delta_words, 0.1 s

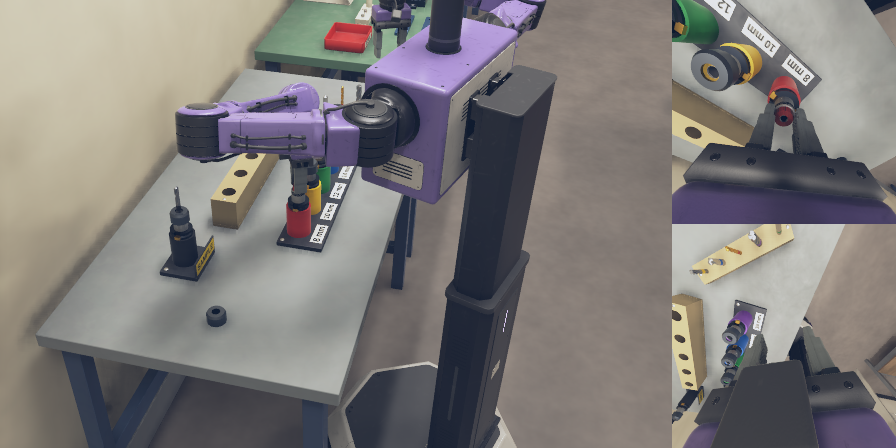R 153 852 1921, 0 100 0, 97 0 25, 54. L -72 978 1469, 0 100 0, 24 0 -97, 28. Base. Camera 1125, 1 60 80, 100 -1 0

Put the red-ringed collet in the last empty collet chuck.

R right 0 L right 0 tipaway 0 open 12 B500500500
